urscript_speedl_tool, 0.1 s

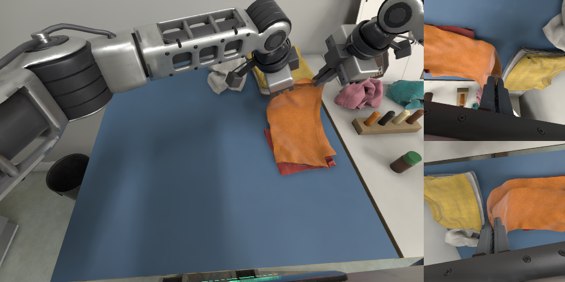R 269 337 422, -17 93 33, 18 36 -92, 3. L 165 341 402, 39 86 34, -17 -29 94, 3. Base. Head -5 55. Camera 546, 0 82 57, 100 0 0

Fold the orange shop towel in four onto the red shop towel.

speedl(in_tool([-0.001, 0.083, 0.012, 0.05, -0.02, 0.17]), a=5) # right
rq_move(251) # right
speedl(in_tool([0.007, -0.074, 0.027, -0.04, 0.02, 0.23]), a=5) # left
rq_move(247) # left
set_base([0.000, 0.000, 0.00])
set_head([0.00, 0.00])
